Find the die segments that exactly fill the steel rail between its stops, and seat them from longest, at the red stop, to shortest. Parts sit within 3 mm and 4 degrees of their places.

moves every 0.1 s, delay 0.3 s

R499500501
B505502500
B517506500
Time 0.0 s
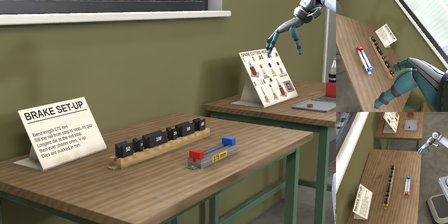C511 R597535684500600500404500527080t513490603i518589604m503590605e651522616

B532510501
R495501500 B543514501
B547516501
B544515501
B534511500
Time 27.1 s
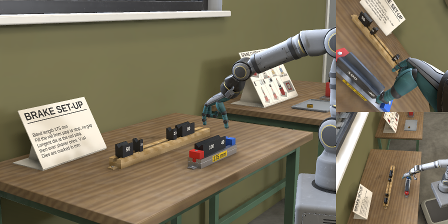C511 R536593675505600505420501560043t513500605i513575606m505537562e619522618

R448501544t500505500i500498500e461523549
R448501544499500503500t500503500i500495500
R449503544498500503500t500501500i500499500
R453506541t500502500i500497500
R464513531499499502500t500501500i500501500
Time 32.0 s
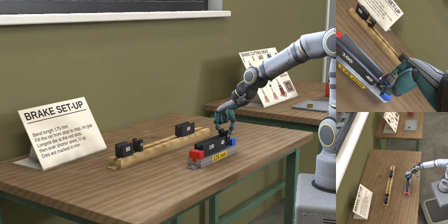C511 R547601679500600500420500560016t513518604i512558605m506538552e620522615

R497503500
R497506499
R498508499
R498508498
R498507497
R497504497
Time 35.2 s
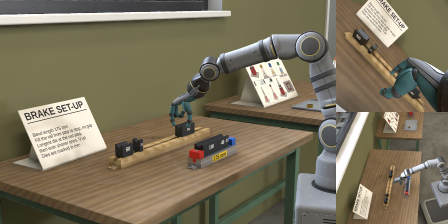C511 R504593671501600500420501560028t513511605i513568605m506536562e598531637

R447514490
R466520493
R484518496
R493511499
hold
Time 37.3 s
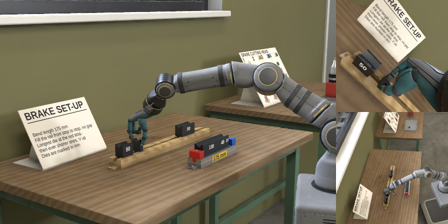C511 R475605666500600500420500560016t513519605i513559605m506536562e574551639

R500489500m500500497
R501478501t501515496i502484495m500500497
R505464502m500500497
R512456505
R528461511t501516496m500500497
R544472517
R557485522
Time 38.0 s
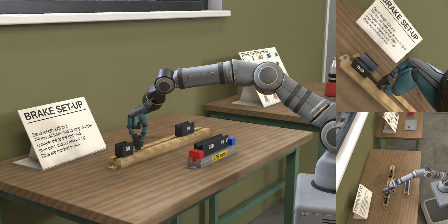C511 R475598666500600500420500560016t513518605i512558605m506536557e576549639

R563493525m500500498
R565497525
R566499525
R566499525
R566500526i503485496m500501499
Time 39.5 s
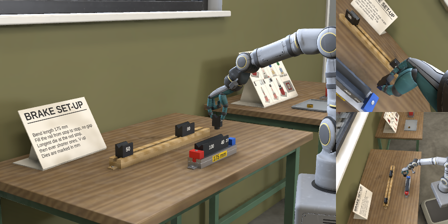C511 R547591685500600501420499560016t512519604i514558605m506537553e620522615

hold
R500501500
hold
hold
R499500500500503499500e496500497
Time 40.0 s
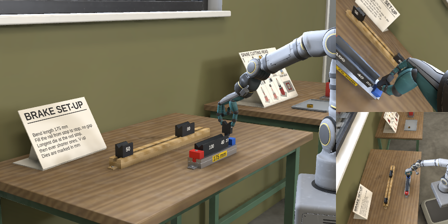C511 R550595683500600500420500560016t512519604i514558605m506537553e620522613

R498500500500506499500t503516496i501485496
R497501500498506501500
R497502499497503502500
R497503498496501503500
R497504497
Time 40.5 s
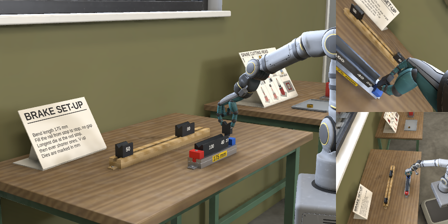C511 R550595683501600500423501563016t513519604i513558605m506537553e619522612

R498506498
R499508499
R499508499502500498500
R498508498504500497500
R498511498504500497500
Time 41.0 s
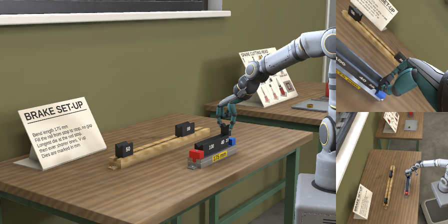C511 R549597682498600496423501564016t514519604i512558605m506537553e619522614

R499515499t500515496
R500517501
R501518501
R500516501
R500514501
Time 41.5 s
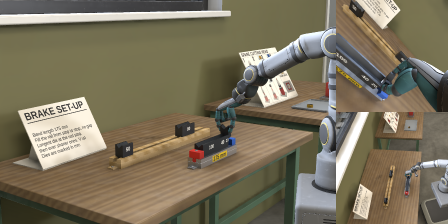C511 R548601681501600501423500564016t514519604i512558605m506537553e619522614

hold
hold
hold
hold
R500498501
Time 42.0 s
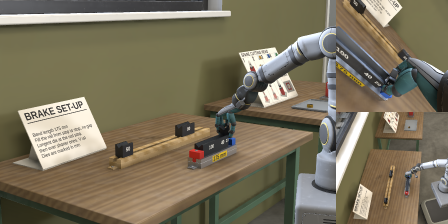C511 R548604682501600501423500564016t513519604i512558605m506537553e618522617

R500491501
R500485501
R500480500
R500479500
R500481500
R500486500
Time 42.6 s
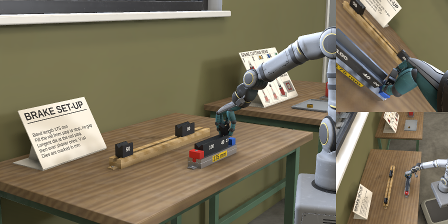C511 R548601682501600500423500564016t513519604i512558605m506537553e619522614

R500491501
hold
hold
hold
hold
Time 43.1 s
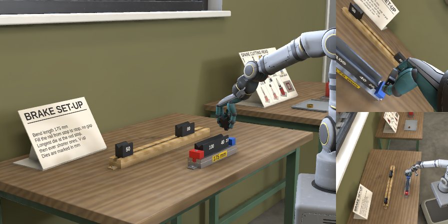C511 R548596682501600500423500564016t513519604i512558605m506537553e619522612

R492500504498500501500
R483501508497500503500
R471502513494500505500
R462502516492499507500
R457503519491499508500
R455503520491499508500
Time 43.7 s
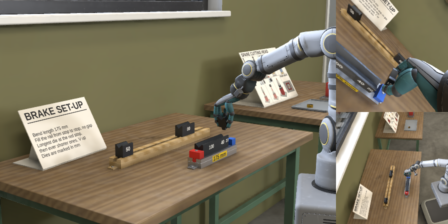C511 R544596683498600497423500564016t513519604i512558605m506537553e618522618

R454504521491500509500
R453504521491500509500
R453504521491500509500
R454505520491500509500
R457508520492500508500e479529540
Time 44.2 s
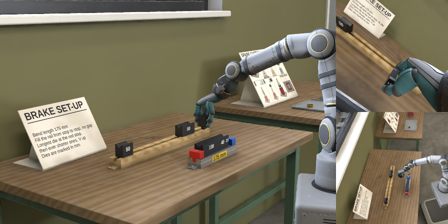C511 R524597692486598483423500563016t513519604i512558605m506537553e613527639

R460511519493500507500
R466515517495499505500
R472517515497500503500
R478518513499500502500t500516497
R483517511
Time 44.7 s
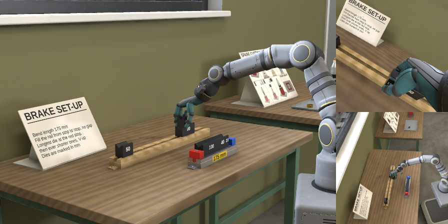C511 R509601699478594474422500563016t513519604i512558605m506537553e605538655

R489512508500500501500
R494507505
hold
hold
hold
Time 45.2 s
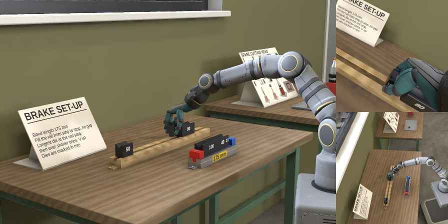C511 R502607703477593472422499563016t512519605i512558605m506537553e599546660

hold
R500501499500501500500
R501502499501503499500
R501505499
R500507500
R500509500500501499500
R500509500
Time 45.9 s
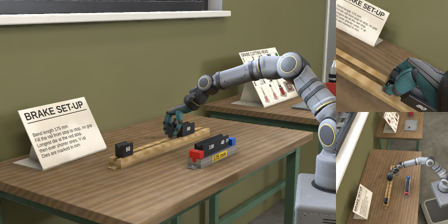C511 R502608703477594474423499564016t512519605i512558605m506537553e598545659

hold
R500503500
hold
hold
R500502500
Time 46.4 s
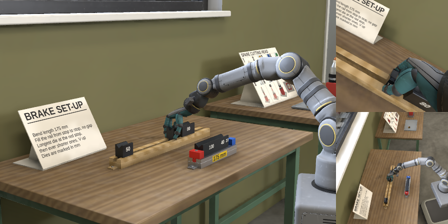C511 R502611703477594474424500565016t512519605i512558605m506537553e598546659

R500503500t502512497i502488497
R500504500t501504499i501496499
Rt500499500i500501500
Rt499498500i500501500
Rt499497500i500501500
Rt499496500i500502500
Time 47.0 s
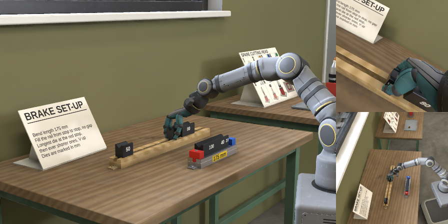C511 R502611703477594474424500565017t513519604i513560606m506537553e598546659

Rt499493500i500506500m500500501
Rt499490500i500510499m500499505
Rt500489500i500510499m500499507
R500503499t499489501i500505500m500499507
Rt500495500i500500501m500500505
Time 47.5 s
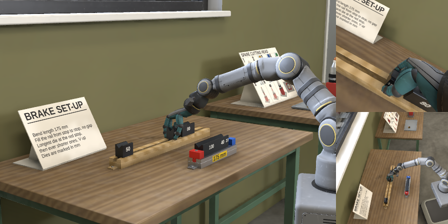C511 R502611703477594474424500565022t513516604i513564605m506537554e598546659

R500498500t500501500
R500496500t500504500i500498500
R500493500503499498500t500504500
R499491500506499495500
R499488499510498492500
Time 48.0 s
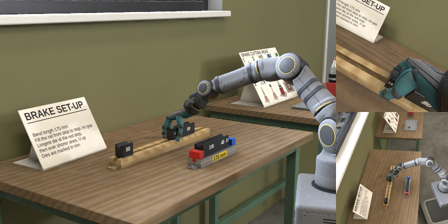C511 R502611703477594474424500565030t512509604i513568606m506536562e598546659

R499485499513497490500m499500501
R499483499515496488500
R499483499515497488500
R499485499514497489500
R499488500511498491500
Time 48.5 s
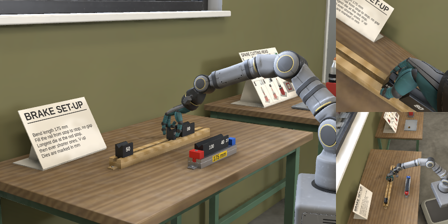C511 R502607703488598486422499562028t512511604i513568605m505536562e594543654

R500492500507498494500
R500495500504499497500
hold
hold
hold
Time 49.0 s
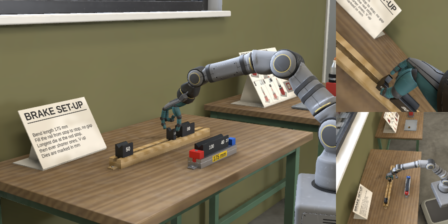C511 R503603703500600499420500560028t512511604i513568605m505536563e591542649

R500505501t500503500i500497500
R500509501t500505500i500495500
R500510501500500499500
Rt500504500i500495500
Rt500504500i500495500
Rt500504500i500495500
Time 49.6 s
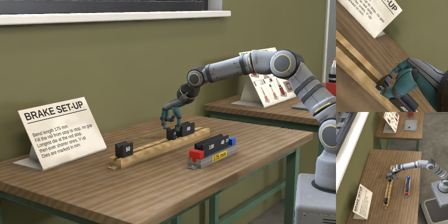C511 R503604704500600500420500560024t512514604i513565605m505536563e591542650

Rt500504500i500495500
Rt500499500i500495500
Rt500503499i500496499
Rt501509498i501491498m501500498
Rt502516496i502487496m501500497
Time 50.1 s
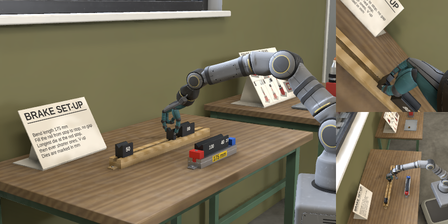C511 R503605704501600500420500560018t512517604i513559605m505536562e590542650

R500497500i502487496
R500488500t501516496i502486496m500500497
R501476500t501515497m500500497
R506462498
R515455495m500500497
R533461489
R550474483
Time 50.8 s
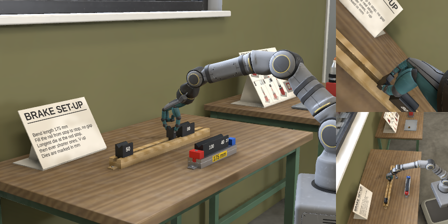C511 R503601704501600500420500560015t513519604i513558605m506536558e591541649

R563487479m500500498
R568495477
R570498476
R569500474m500501499
R565502471
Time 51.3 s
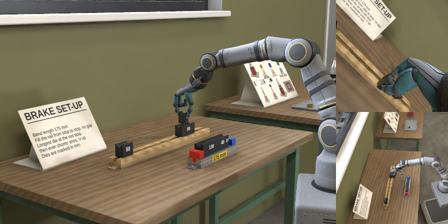C511 R519589698500600501420500560015t513519604i513558605m506536555e607528638

R559506469
R543513475
R527519483
R513517492
hold
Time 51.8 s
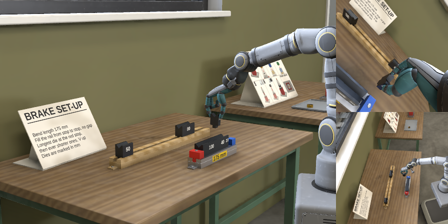C511 R546590685500600501420500560016t513519604i513558605m506537553e620522616

R502504500
hold
hold
hold
R499502500498500501500
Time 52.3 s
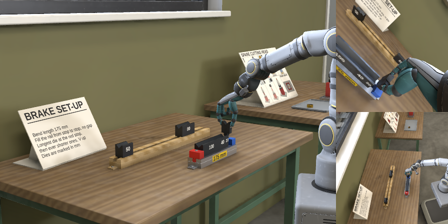C511 R550595683501600500420500560016t513519604i513558605m506537553e621522614

R499504500495500502500
R498505499494500503500
R498504499494500504500
R498503499
hold
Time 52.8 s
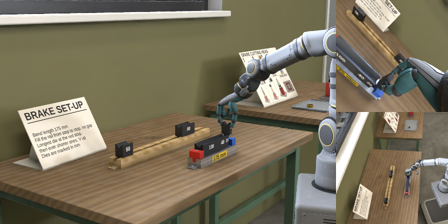C511 R550596683499600497420501560016t513519604i513558605m506537553e621522616

hold
hold
R500500500
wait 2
R500501500
R500502500
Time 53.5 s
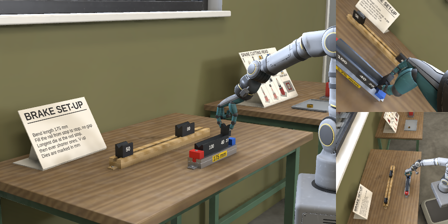C511 R549597682496600493420501560016t513519604i513558605m506537553e621522617

R500504500
R499505500500500499500
R499504500
hold
hold
hold
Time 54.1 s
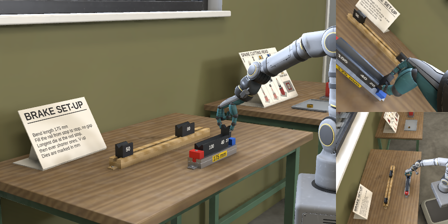C511 R549598682497600493420501560016t513519604i513558605m506537553e620522617

R499501499503501498500
R498503498505501497500
R498504498505501497500
R498505499
R499507499502500499500
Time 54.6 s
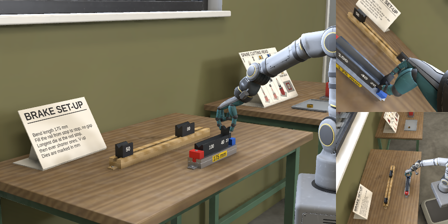C511 R549599682498600495420502560016t513519604i513558605m506537553e620522617

R500509500
R500510500
R500511501
R499510501
R500508501
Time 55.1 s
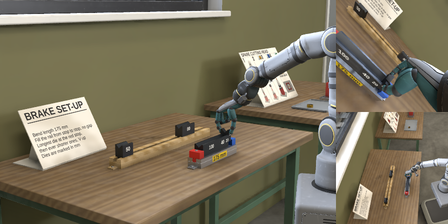C511 R549602682500600499420501561016t512519604i513558605m506537553e620522617

R500505500
hold
hold
hold
Rt501508499i501493499
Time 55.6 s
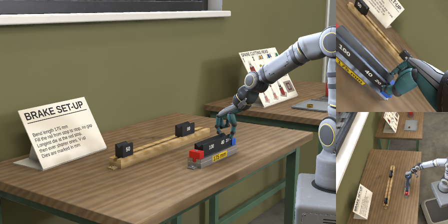C511 R549605682500600499420501560016t512519604i513558605m506537553e619522619

R500500501t500499500i500499500
R500499501i500501500
R500498501t500498500i500501500
R499491501t500498500i500502500
R499482500t500497500i500503500
R498469498t500492500i500509500m500499503
R497458496t501488500i500513500m500500505
R494453492501500500500m500500505
R491453488m500500505e504501479
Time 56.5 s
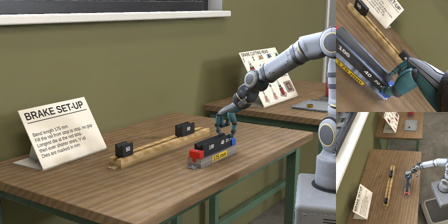C511 R549601682500600499420501561023t512514604i513563605m506537554e620522616

R490461488t500497500m500500504
R492471490m500500503
R494483494
R497491497m500500501
hold
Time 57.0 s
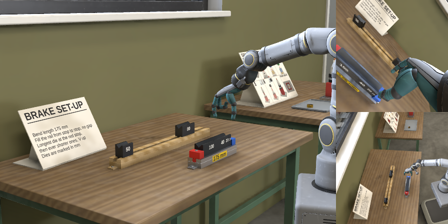C511 R546584678500600500420500561039t513504605i513574605m506537561e622522609

hold
hold
hold
hold
R499500501
hold
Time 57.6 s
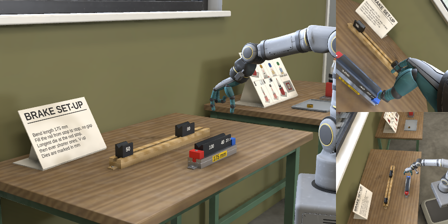C511 R545581677500600500420500561039t513503605i513574605m506537562e622522609

R499500501501500500500
hold
hold
hold
hold
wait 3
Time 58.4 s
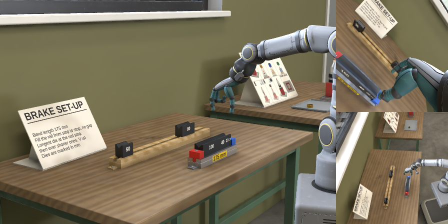C511 R545581677500600501420500561039t513503605i513574605m506537562e622522608

hold
hold
hold
hold
hold
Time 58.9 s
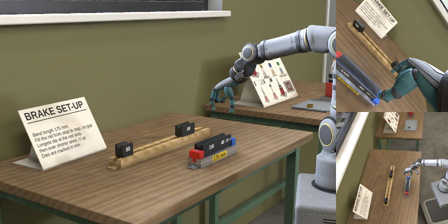C511 R545581677500600501420500561039t513503605i513574605m506537562e622522608

done
